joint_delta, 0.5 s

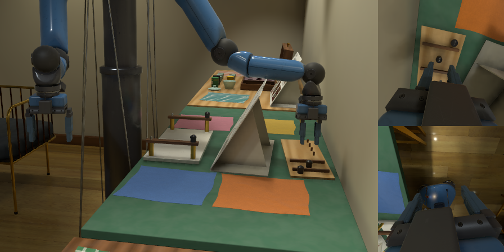R joints -9 16 89 0 -105 9, 527 -141 962, 0 0 -100, 0 -100 0, 94. L joints 61 28 59 7 -85 -70, 360 669 902, 12 -1 -99, -15 -99 -1, 36. Torso joints 812. Base. Camera 1809 190 1338, -97 5 -26, 5 100 2

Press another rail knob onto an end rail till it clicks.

R500500499500500500500 L501522437494532485500 B500500500
